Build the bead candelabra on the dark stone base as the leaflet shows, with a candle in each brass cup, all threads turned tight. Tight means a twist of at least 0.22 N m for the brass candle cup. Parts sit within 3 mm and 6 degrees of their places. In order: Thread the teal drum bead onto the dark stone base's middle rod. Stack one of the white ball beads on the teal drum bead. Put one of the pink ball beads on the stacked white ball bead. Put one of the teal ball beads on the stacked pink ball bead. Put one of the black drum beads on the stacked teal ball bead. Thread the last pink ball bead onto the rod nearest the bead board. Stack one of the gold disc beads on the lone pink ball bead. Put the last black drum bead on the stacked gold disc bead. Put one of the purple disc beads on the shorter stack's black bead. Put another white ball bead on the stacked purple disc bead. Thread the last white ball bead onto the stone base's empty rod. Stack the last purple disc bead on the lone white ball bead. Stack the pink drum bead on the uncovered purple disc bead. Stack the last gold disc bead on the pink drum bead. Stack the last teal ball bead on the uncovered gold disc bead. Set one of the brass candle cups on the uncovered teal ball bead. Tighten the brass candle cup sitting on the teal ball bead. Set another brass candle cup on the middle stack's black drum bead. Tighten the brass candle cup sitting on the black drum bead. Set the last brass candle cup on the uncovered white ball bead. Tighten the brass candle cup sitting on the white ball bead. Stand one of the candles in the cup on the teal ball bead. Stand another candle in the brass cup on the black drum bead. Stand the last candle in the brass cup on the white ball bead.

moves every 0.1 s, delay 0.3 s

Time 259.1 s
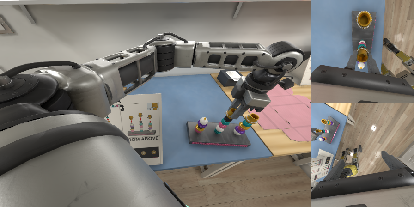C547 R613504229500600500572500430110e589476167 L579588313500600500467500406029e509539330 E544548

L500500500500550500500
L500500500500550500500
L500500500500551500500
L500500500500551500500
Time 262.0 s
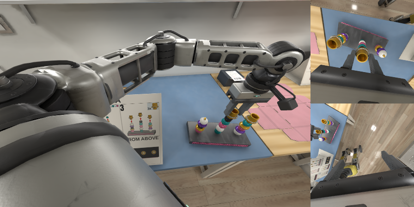C548 R613503229500600500572500430110e589476167 L579588313500600500401500487040e509537330 E544548

L500500500500449500500
L500500500500449500500
L500500500500449500500
L500500500501449500500
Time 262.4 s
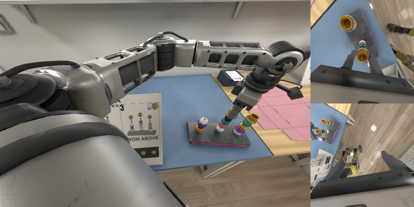C547 R613503229500600500572500430110e589476167 L579588313500600500439500420040e509538330 E544548

L500500500501450500500
L500500500500450500500
L500500500500449500500
L500501500500449500500
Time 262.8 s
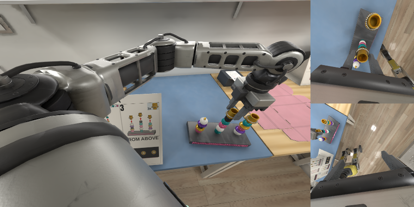C547 R613503229500600500572500430110e589476167 L579588313500600500513500401040e509539330 E544548

L500501500500449500500
L500500500500449500500
L500499500500449500500e502507498
L500500500501450500500
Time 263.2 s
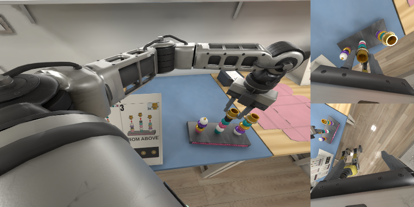C547 R613503229500600500572500430110e589476167 L579588313500600500579500439040e509540330 E544548

L500501500501450500500
L500500500500449500500
L500499500500452500500
L500500500500471500500
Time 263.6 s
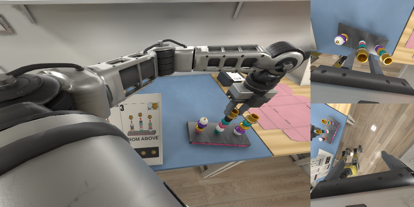C547 R613503229500600500572500430110e589476167 L579588313500600500599500512040e509543329 E544548

L500501500500490500500
hold
L500500500
L500500500500504500478
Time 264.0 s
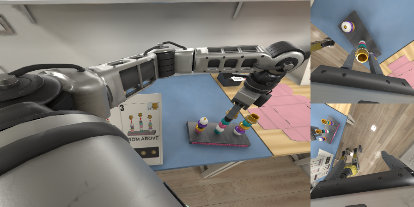C547 R613503229500600500572500430110e589476167 L579588313500600500578500563040e509544329 E544548

L500500500500523500500
L500500500500543500500
L500500500500551500500
L500500500500552500500
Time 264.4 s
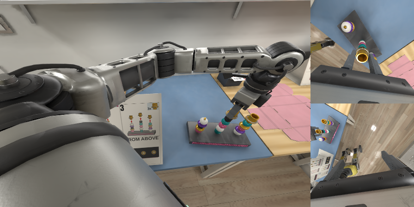C547 R613503229500600500572500430110e589476167 L579588313500600500582500557030e509544329 E544548

L500500500500552500500
L500500500500552500500
L500500500500552500500
L500500500500552500500
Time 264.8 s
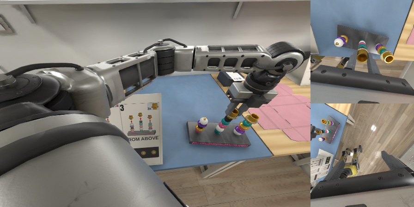C547 R613504229500600500572500430110e589476167 L579588313500600500599500484029e509542329 E544548

L500500500500552500500
L500500500500552501500
L500500500500552501500
L500500500500552500500
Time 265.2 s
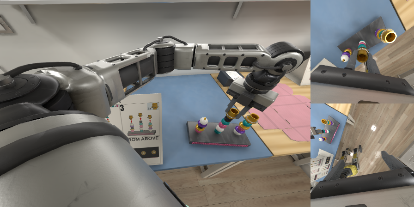C547 R613503229500600500572500430110e589476167 L579588313500600500558500418029e509540330 E544548

L500500500500552500500
L500500500500552500500
L500500500500553500500
L500500500500553500500
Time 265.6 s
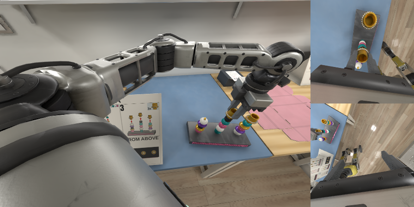C547 R613504229500600500572500430110e589476167 L579588313500600500481500402029e509539330 E544548

L500500500500552500500
L500500500500552500500
L500500500500552500500
L500500500500552500500
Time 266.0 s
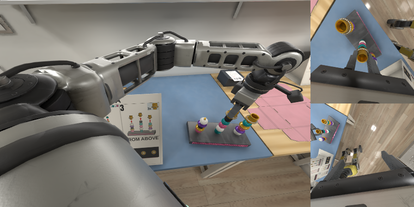C547 R613503229500600500572500430110e589476167 L579588313500600500416500445029e509538330 E544548

L500500500500552500500
L500500500500552500500
L500500500500552500500
L500500500500549500500
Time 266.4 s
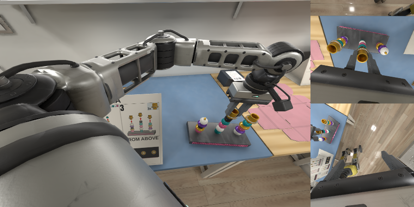C547 R613503229500600500572500430110e589476167 L579588313500600500402500522029e509537330 E544548

L500500500501531500500
hold
L500500500500502500500
hold
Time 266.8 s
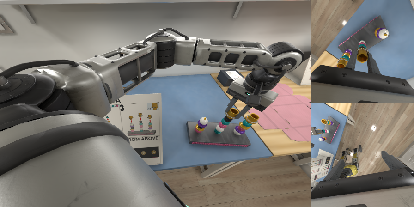C547 R613503229500600500572500430110e589476167 L579588313500600500442500581029e509536330 E544548

hold
L500500500500514500500
L500500500500525500500
L500500500500518500500
hold
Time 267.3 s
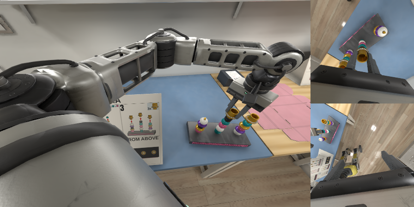C547 R613503229500600500572500430110e589476167 L579588313500600500447500585029e509536330 E544548

hold
L500500500500502501512
hold
hold
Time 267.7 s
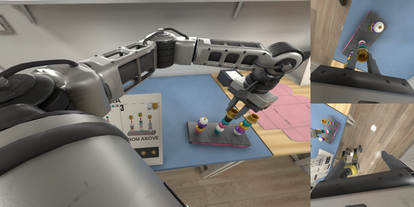C547 R613503229500600500572500430110e589476167 L579588313500600500465500594029e509536331 E544548

hold
hold
hold
L505485503500497500500
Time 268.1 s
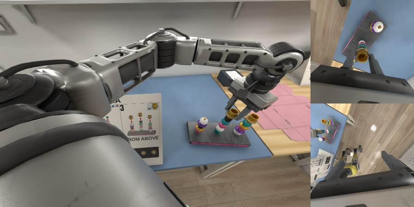C547 R613503229500600500572500430110e589476167 L579588313499600500466500594041e509536330 E544548

L507472506500493500500
L495476508500490500500
L480488511499488501500
L466497513499485501500
L458502514500482501500
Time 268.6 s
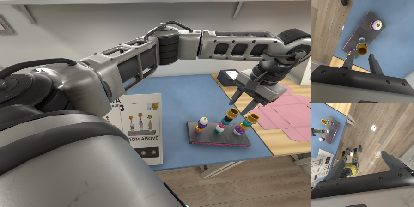C547 R613504229500600500572500430110e589476167 L580581315499600500460500592041e510532330 E544548

L456504514499482501500
L456504514499482501500
L455504514499482501500
L455504513499482501500
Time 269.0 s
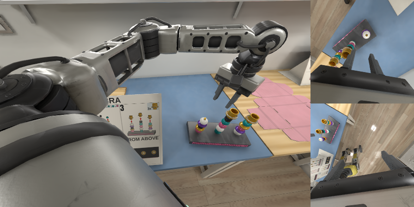C547 R613503229500600500572500430110e589476167 L564580321498600499439500579041e498532337 E544548

L456504513499482501500
L456504514498481501500
L456504514498481501500
L456504514499482501500
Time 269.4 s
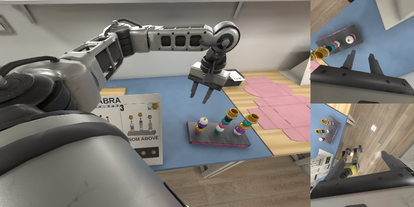C547 R613503229500600500572500430110e589476167 L545582327498600497419500559041e478534343 E544548

L456504514499482501500
L456504514499482501500
L456504514499482501500
L456504514498482501500
